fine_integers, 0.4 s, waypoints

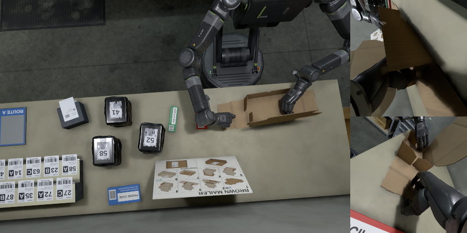R 546 -252 7, 0 9 -100, 1 100 9, 27, tips 17 18 106, 16 76 108, 6 43 74, -10 40 66, -22 39 60. L 536 101 26, 76 20 -62, -22 97 4, 0, tips 16 -42 123, 21 -54 126, 6 -52 124, -12 -50 120, -27 -51 108. Base. Camera 722 -518 1339, -15 1 -99, 7 100 0
54631,-25181,664,-160,-31368,-1410,2686,1670,1799,10616,1639,7632,10779,605,4339,7389,-1011,4030,6608,-2165,3917,5958,53624,10130,2637,-2308,22296,1697,0,1565,-4198,12301,2109,-5421,12596,580,-5199,12373,-1189,-4968,12033,-2672,-5136,10804,0,0,0

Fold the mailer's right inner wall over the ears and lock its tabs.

54557,-24298,-777,-128,-31367,-1417,2686,1639,1780,10542,1640,7645,10784,606,4340,7399,-1023,4028,6633,-2101,3914,5970,53466,10093,1687,-2298,22450,1773,0,2079,-8012,9994,1854,-2721,11179,522,-4229,11875,-1127,-4815,11946,-2684,-5137,10803,-3,14,11
